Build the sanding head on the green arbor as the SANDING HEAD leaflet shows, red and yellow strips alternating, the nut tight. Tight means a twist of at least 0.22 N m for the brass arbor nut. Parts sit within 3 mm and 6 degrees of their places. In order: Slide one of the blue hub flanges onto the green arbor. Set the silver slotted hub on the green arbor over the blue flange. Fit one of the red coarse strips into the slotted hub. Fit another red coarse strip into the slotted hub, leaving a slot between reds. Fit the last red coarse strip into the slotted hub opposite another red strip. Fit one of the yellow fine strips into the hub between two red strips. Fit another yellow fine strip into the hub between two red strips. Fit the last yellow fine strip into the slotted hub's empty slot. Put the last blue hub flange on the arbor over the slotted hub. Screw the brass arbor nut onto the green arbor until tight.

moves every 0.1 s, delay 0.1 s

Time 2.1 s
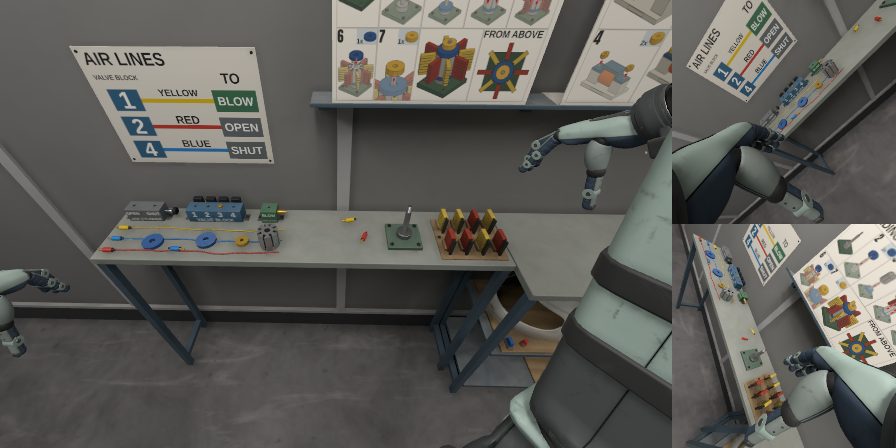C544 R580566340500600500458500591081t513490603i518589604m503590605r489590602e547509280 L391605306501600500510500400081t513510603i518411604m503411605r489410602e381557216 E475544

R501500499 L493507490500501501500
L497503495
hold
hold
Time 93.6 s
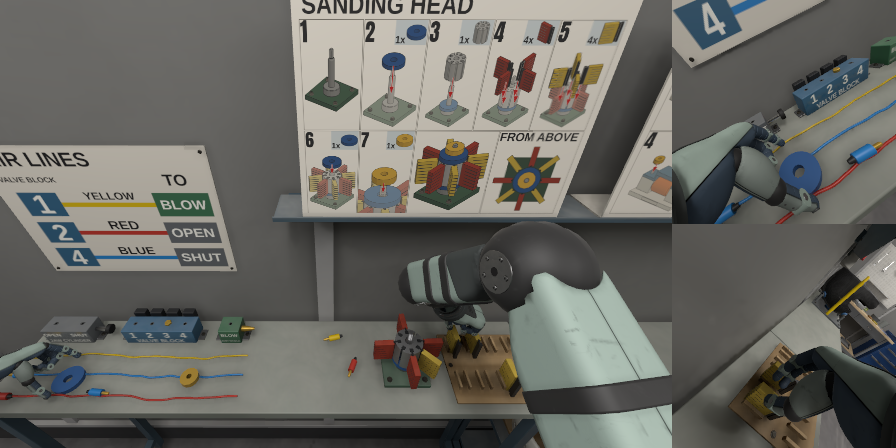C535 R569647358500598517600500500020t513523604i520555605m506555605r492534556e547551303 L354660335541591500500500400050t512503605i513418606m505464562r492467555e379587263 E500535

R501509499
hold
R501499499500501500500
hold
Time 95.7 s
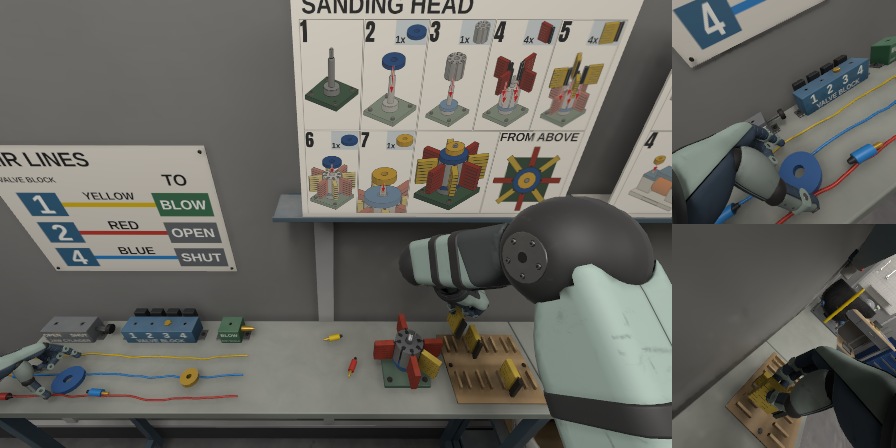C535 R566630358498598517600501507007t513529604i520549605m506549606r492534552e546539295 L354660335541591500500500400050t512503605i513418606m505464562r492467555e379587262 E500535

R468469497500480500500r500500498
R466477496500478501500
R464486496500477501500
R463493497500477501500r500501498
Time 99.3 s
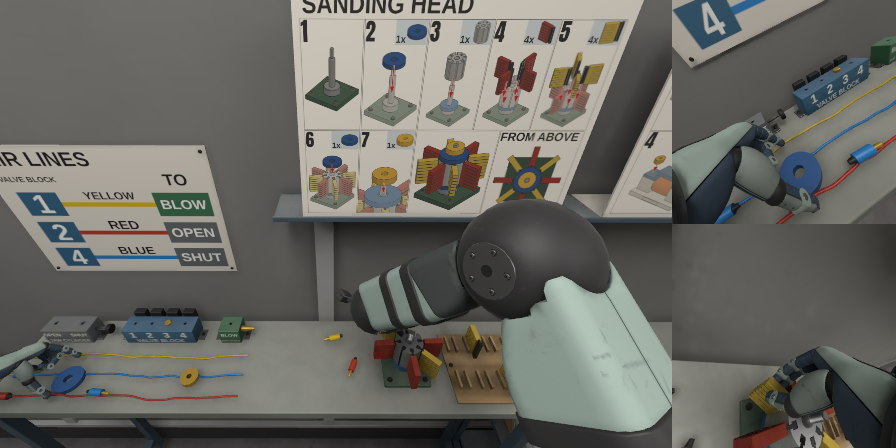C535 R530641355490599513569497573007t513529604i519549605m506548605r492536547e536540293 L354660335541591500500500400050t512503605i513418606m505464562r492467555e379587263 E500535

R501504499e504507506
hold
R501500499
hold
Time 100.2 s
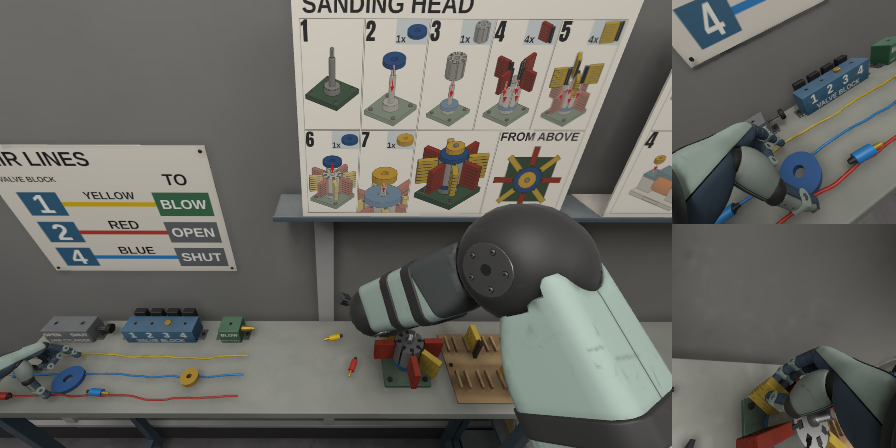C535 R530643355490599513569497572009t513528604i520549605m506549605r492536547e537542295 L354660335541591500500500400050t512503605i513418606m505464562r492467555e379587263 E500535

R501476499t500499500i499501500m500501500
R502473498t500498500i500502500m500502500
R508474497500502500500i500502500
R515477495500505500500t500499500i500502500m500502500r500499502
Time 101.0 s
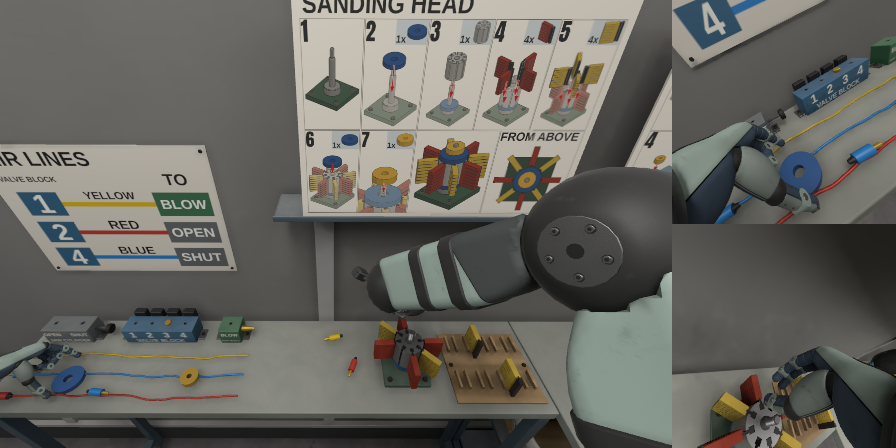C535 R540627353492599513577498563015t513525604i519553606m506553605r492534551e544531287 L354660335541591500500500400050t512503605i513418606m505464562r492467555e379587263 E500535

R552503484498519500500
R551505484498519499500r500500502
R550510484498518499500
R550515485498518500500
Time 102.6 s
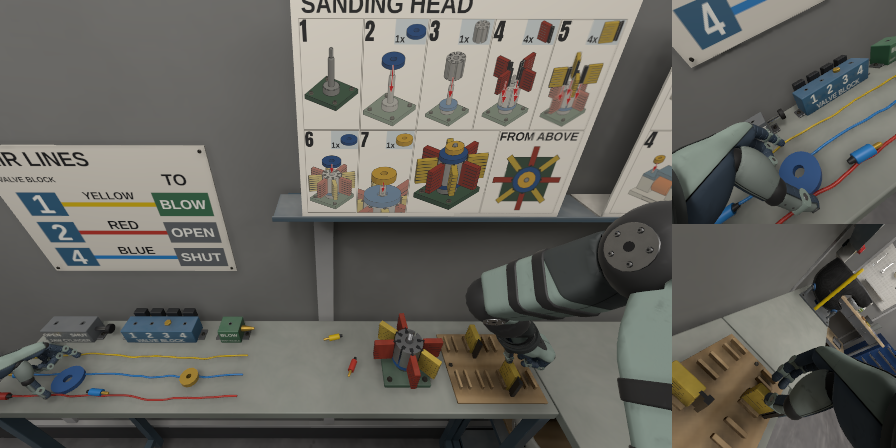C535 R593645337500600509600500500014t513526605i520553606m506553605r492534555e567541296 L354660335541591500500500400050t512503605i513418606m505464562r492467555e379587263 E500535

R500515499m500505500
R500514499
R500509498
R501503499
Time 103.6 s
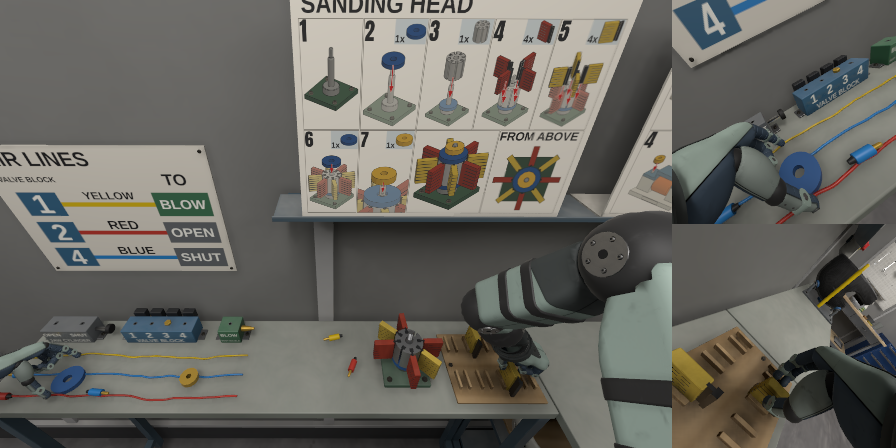C535 R592651337500600509600500500022t513522604i520556606m506557605r492534555e567546299 L354660335541591500500500400050t512503605i513418606m505464562r492467555e379587263 E500535

Rt500504500i500494500m500494500
Rt500504500i500493500m500494500
Rt499500500i499498500m500494500
R501498499t500505499i499497499m500498499
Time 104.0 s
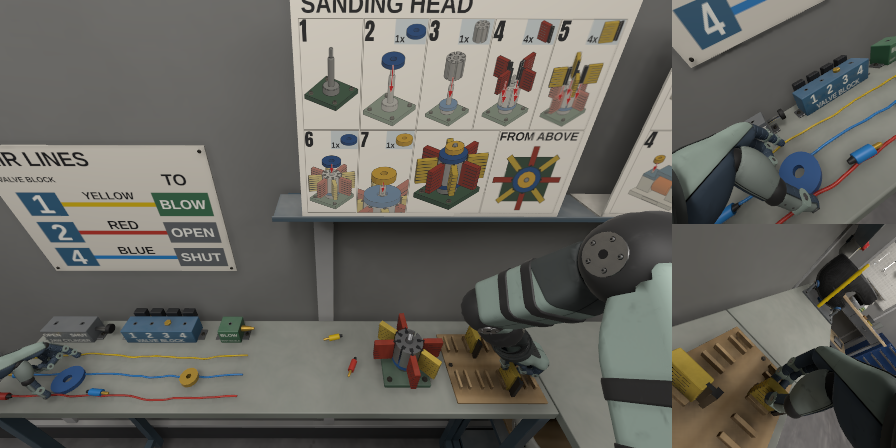C535 R593651337500600509600500500010t513527605i521549606m506550606r492534555e567546299 L354660335541591500500500400050t512503605i513418606m505464562r492467555e379587263 E500535

R500489499t501512496i498495497m499497497r500500498
R500477499t502518494i499492497m499495497
R499467499500499500500t502517494m499494497r500500497
R498463499500497500500i498491497m500493497
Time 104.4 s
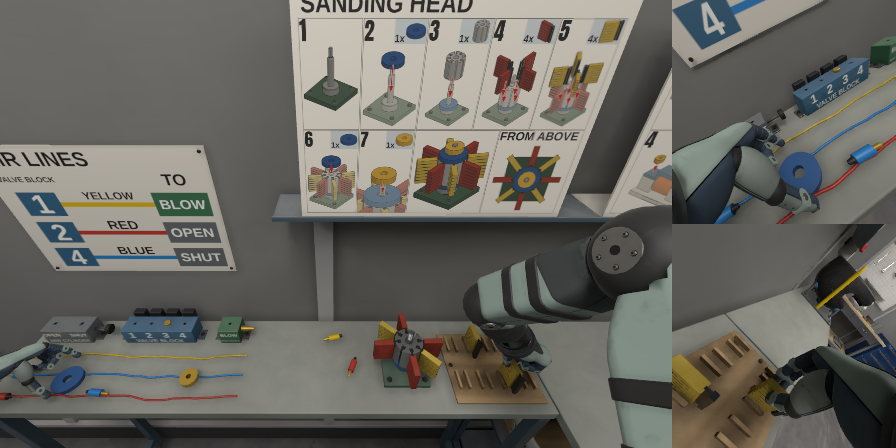C535 R592648337500600509600500500008t513528605i520548606m505548605r492534554e567542297 L354660335541591500500500400050t512503605i513418606m505464562r492467555e379587262 E500535

R494465499500492500500m500492496r500500498
R490470499500488500500r500500498
R485475499500482500500r500500498
R481480499500478500500
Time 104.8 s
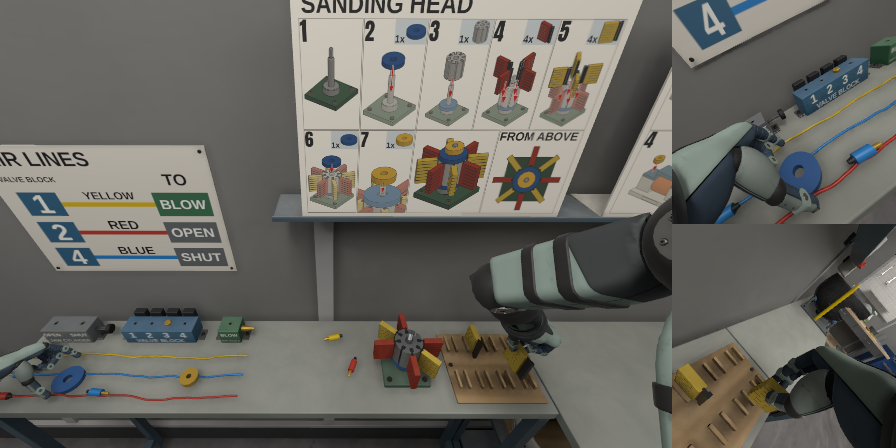C535 R590632337499600509599500511007t513528604i520548606m506548605r492534551e566532288 L354660335541591500500500400050t512503605i513418606m505464562r492467555e379587263 E500535

R479483498500476501500r500500498
R478484498500475501500
R478484498500474501500
R478485499500474500500r500501499
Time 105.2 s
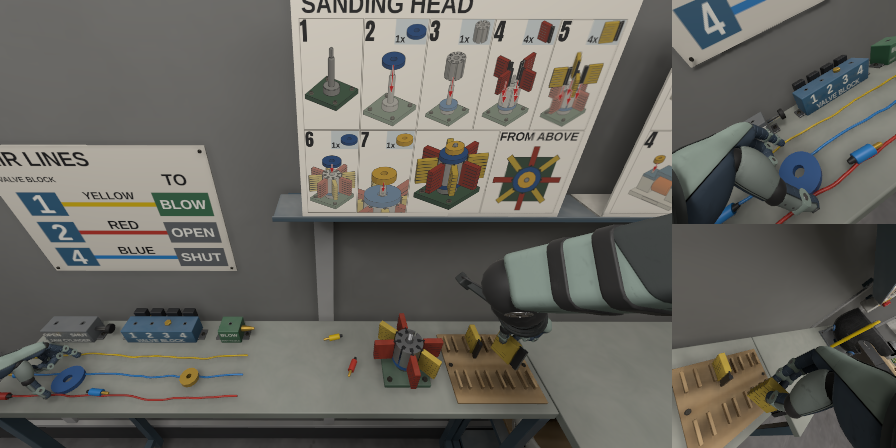C535 R582625337497600508592500539007t513528604i520548606m506548605r492534549e566524279 L354660335541591500500500400050t512503605i513418606m505464562r492467555e379587263 E500535

R478487499500474500500
R477490498500475501500
R478493498500475501500r500501499e516497488
R478495499501474501500
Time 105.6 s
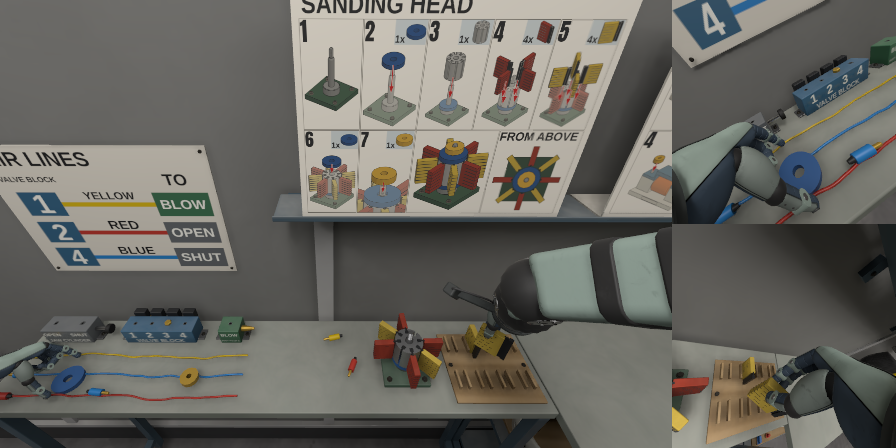C535 R571619337494600505567500574007t513528604i520548606m506548605r492535548e570519271 L354660335541591500500500400050t512503605i513418606m505464562r492467555e379587263 E500535

R478497499501474501500
R478499499500475500500
R478499498500475500500
R477499498500474501500
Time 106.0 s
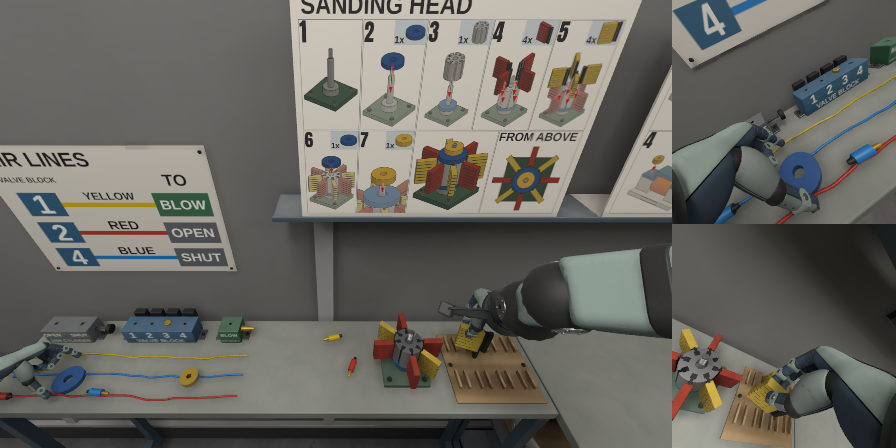C535 R561618336492600503535500593007t513528604i520548606m506548605r492536547e576520268 L354660335541591500500500400050t512503605i513418606m505464562r492467555e379587263 E500535

R478499499500475501500
R479500499500475500500
R478500498500474500500
R477499498500474501500
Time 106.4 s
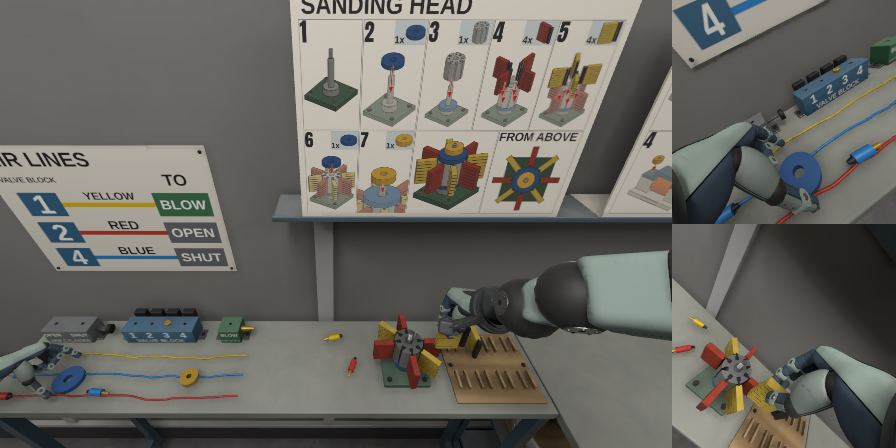C535 R551618336492600499499501600007t513528604i520548606m506548605r492536547e583522267 L354660335541591500500500400050t512503605i513418606m505464562r492467555e379587263 E500535

R478499499500474501500
R478500499500475500500
R478499499501475500500
R478500498500475501500
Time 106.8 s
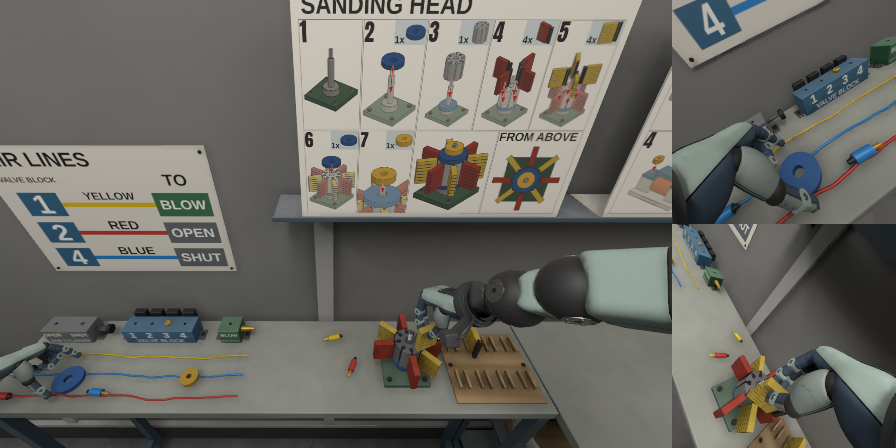C535 R541618336492600496462501592007t513528604i520548606m506548605r492536547e586525270 L354660335541591500500500400050t512503605i513418606m505464562r492467555e379587263 E500535

R481503498500477501500
R484506499500481500500
R488512499500486500500
R492516498500491500500
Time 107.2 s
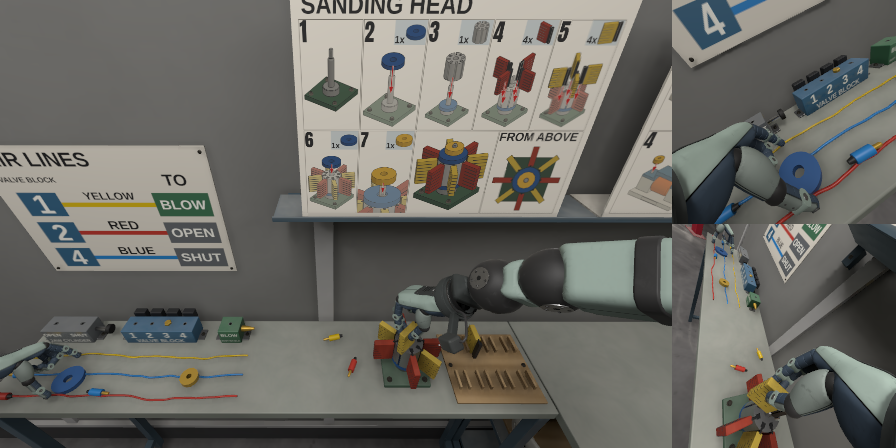C535 R532619335494600493433501575007t513528604i520548606m506548605r492536547e585528275 L354660335541591500500500400050t512503605i513418606m505464562r492467555e379587263 E500535

R497518499
R500516499500499501500
R501510498
R501503499501500500500
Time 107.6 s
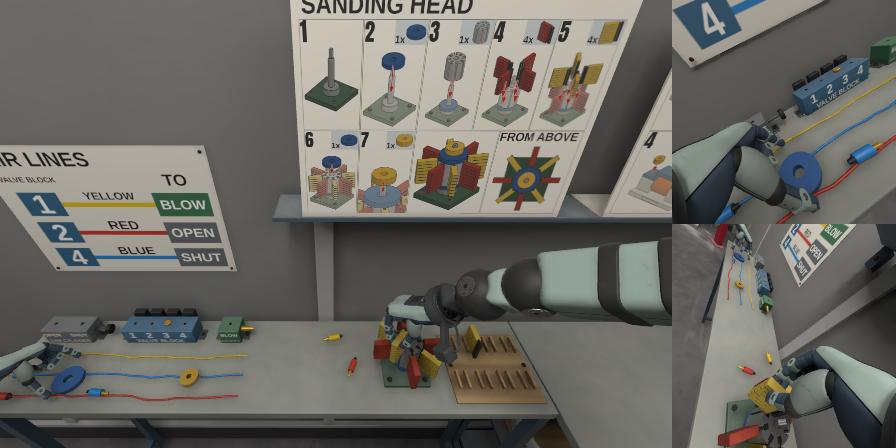C535 R530626335495600493427501569007t513528604i520548606m506548605r492536547e584532281 L354660335541591500500500400050t512503605i513418606m505464562r492467555e379587263 E500535

hold
hold
hold
R502502499500501501500
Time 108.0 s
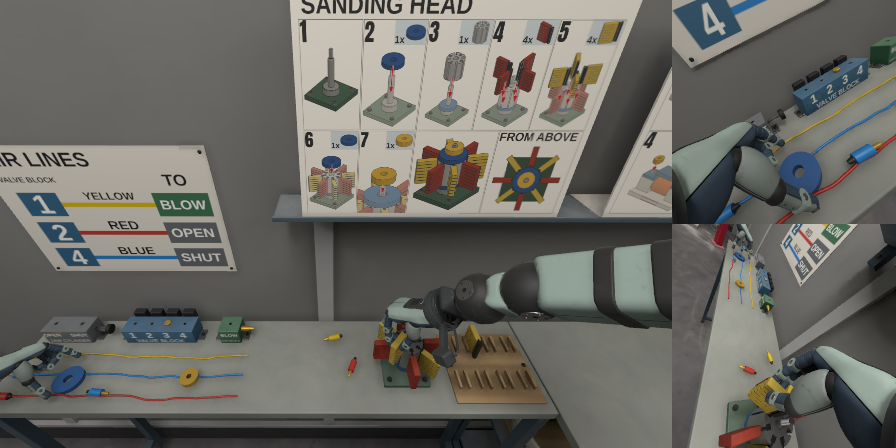C535 R529627335495600493427501568007t513528604i520548606m506548605r492536547e584532281 L354660335541591500500500400050t512503605i513418606m505464562r492467555e379587263 E500535

R502504499500503502500
R501505499
R501505499
R501505499
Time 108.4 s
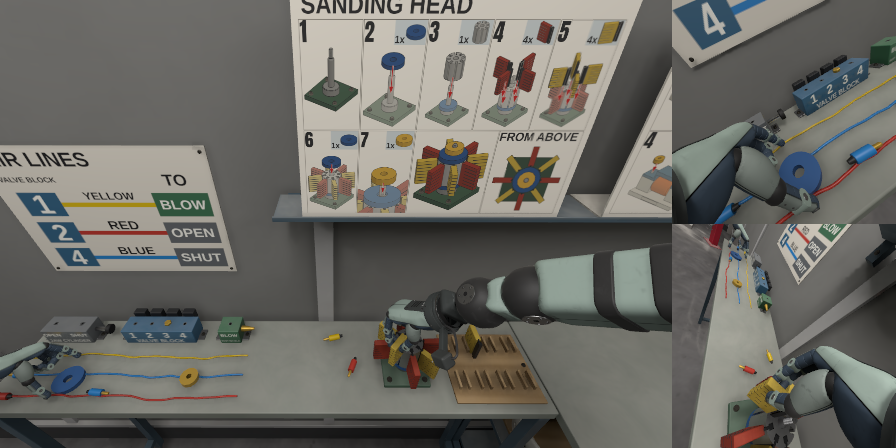C535 R529629335493600493429500570007t513528604i520548606m506548605r492536547e585533282 L354660335541591500500500400050t512503605i513418606m505464562r492467555e379587263 E500535

R501505499
R501504499
hold
hold
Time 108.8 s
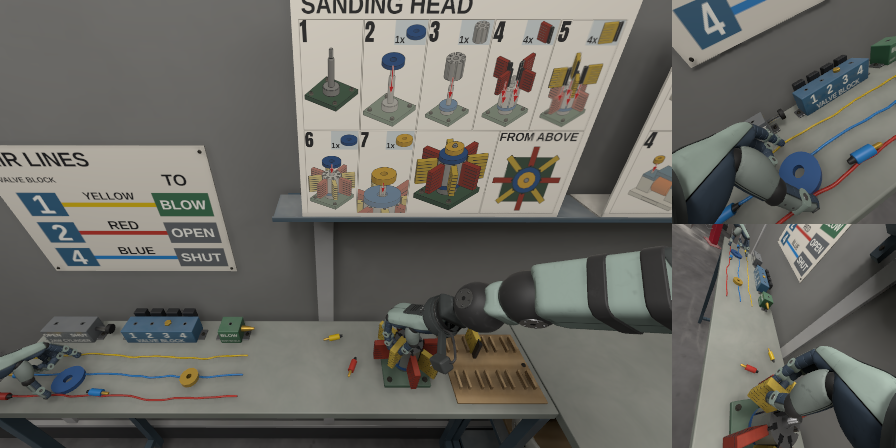C535 R530631335493600493429500570007t513528604i520548606m506548605r492536547e585535283 L354660335541591500500500400050t512503605i513418606m505464562r492467555e379587263 E500535

hold
R500504499
R500510500500501501500
R500515501
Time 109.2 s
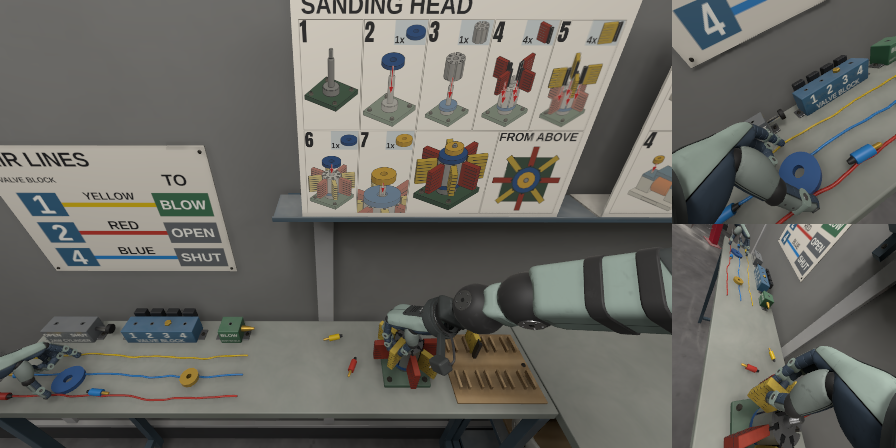C535 R529633335493600493429500570007t513528604i520548606m506548605r492536547e585535284 L354660335541591500500500400050t512503605i513418606m505464562r492467555e379587263 E500535

R501517500500501500500
R500517499500501500500e500512511
R500515500500501500500e500512510
R501512500500501500500
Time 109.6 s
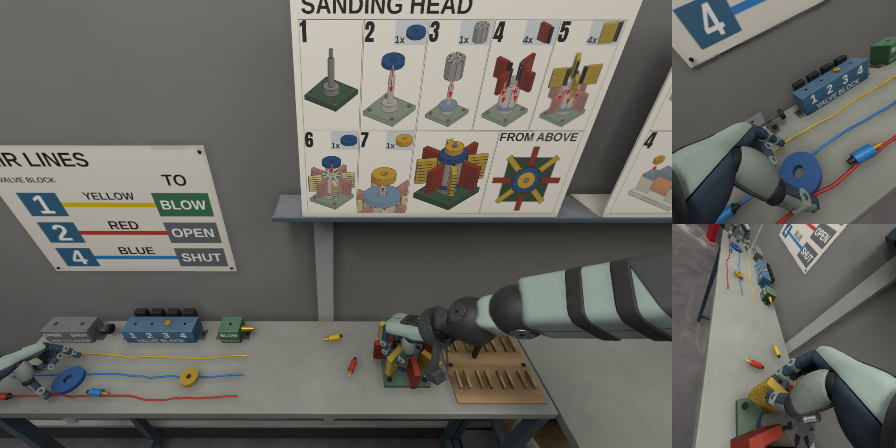C535 R529640336492599493430499572007t513528604i520548606m506548605r492536547e585539288 L354660335541591500500500400050t512503605i513418606m505464562r492467555e379587263 E500535

R501508499
R501504499
hold
hold
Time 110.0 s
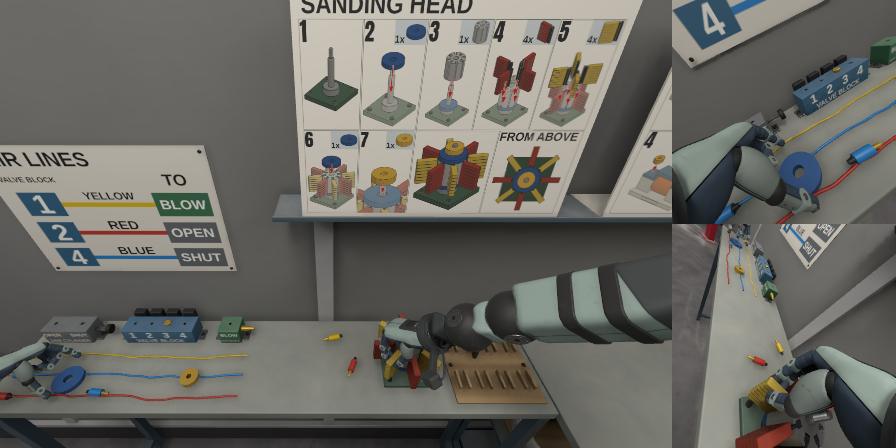C535 R529643336492599493431500572007t513528604i520548606m506548605r492536547e585542290 L354660335541591500500500400050t512503605i513418606m505464562r492467555e379587263 E500535

hold
Rt500508498i500495499m499497499
R501498499t501500500i500499500m500499500
R501492499t500499500i500501500m500501500
R501484499
R501476499t500500499i499501500m500501500
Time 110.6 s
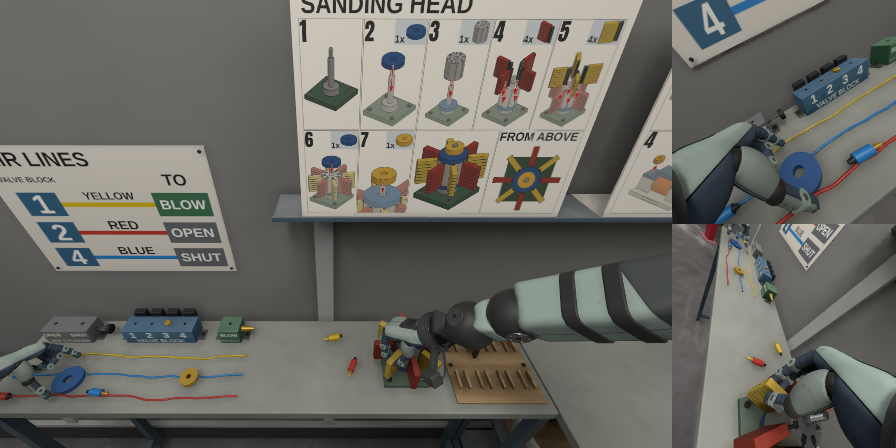C535 R529641336492599493431500572011t513526605i520549606m506549605r492536547e585541289 L354660335541591500500500400050t512503605i513418606m505464562r492467555e379587263 E500535

R502472499500499500500t500499500i499501500m500501500
R508473502501496499500t500497500i500503500m500503500
R516477506503493497500t500498500
R527484510505488496500t500499500i500504500r500499503
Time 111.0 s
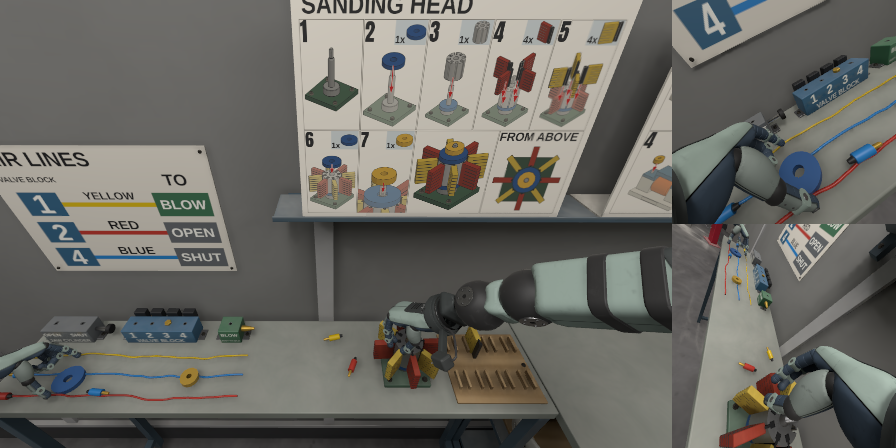C535 R531630337494600494428499569014t513524605i519551606m506551605r492536547e586535284 L354660335541591500500500400050t512503605i513418606m505464562r492467555e379587263 E500535

R536490514506484495500t500501500i500502499m500501500r500498505
R544496517508481494500r500498505
R549500519510479494500r500499505
R550506519510478495500
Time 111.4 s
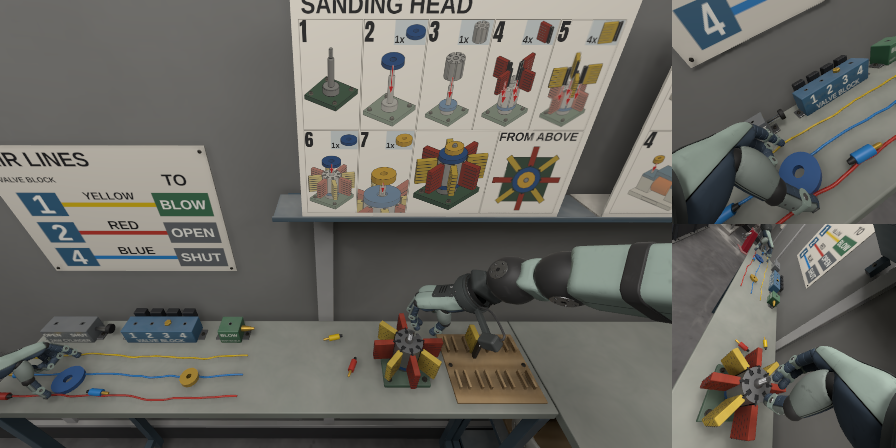C535 R547626344502600504413500550016t513525605i520553605m506553605r492534552e590535280 L354660335541591500500500400050t512503605i513418606m505464562r492467555e379587263 E500535

R550511518511478496500
R548517517511479496500r500500501
R546523517510480497500
R540527514509483498500
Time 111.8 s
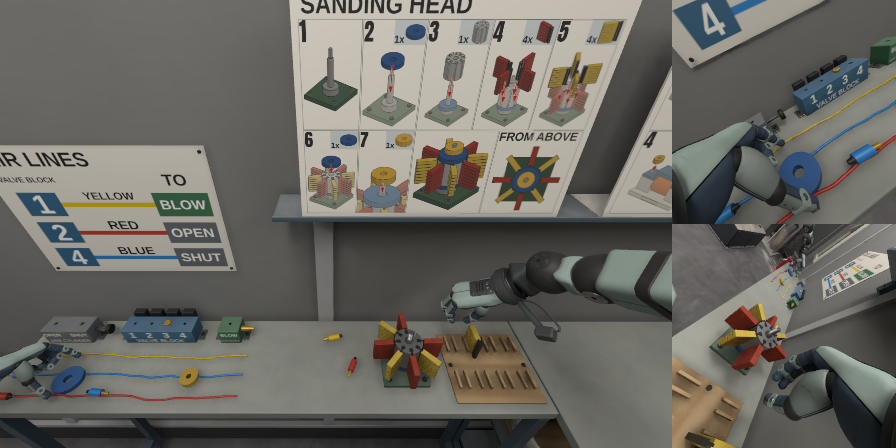C535 R567632353504598520402500520016t513525605i520553605m506553605r492533555e596542282 L353660335541591500500500400050t512503605i513418606m505464562r492467555e379587263 E500535

R533529511508486499500
R524526507506490500500
R515520504504494500500
R507511502
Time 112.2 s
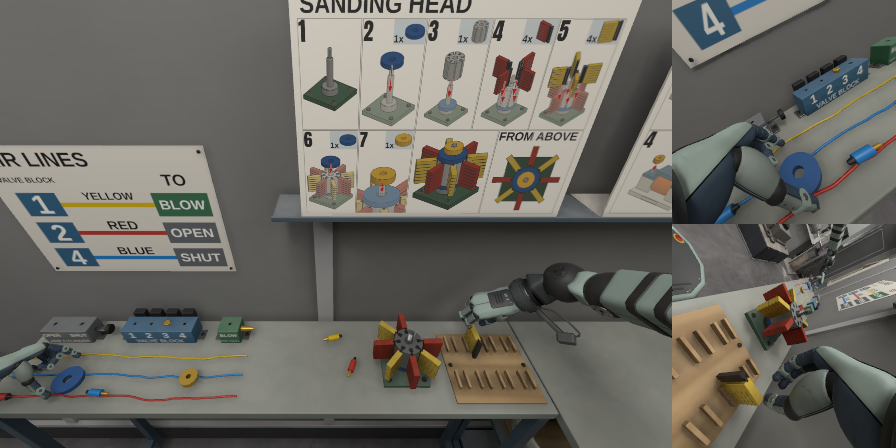C535 R578642357500596529400500502016t513525605i520553605m506553605r492533555e599556288 L353660335541591500500500400050t512503605i513418606m505464562r492467555e379587262 E500535

R502504500
hold
hold
R501499499
hold
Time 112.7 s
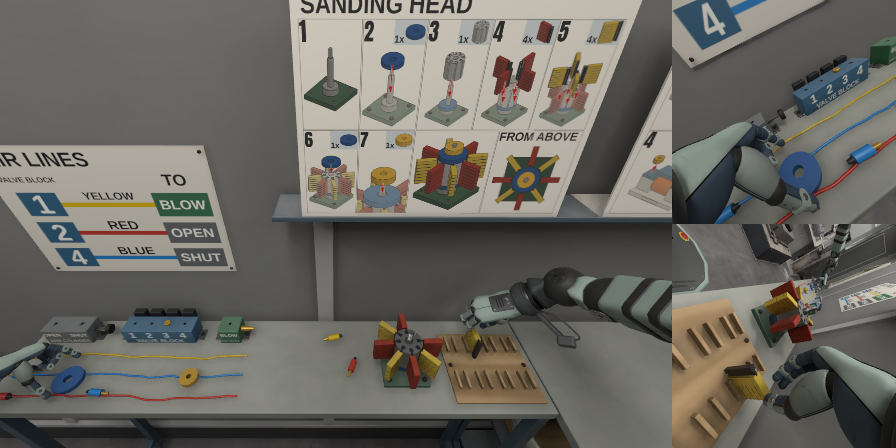C535 R580645358500595531400500500016t513525605i520553605m506553605r492533555e600559289 L353660335541591500500500400050t512503605i513418606m505464562r492467555e379587263 E500535

R501502499t499497500i500503500m500504500
R500508499t499496500i500505500m500505500
R500513499i500504500
R501515499t500498500
R501511499
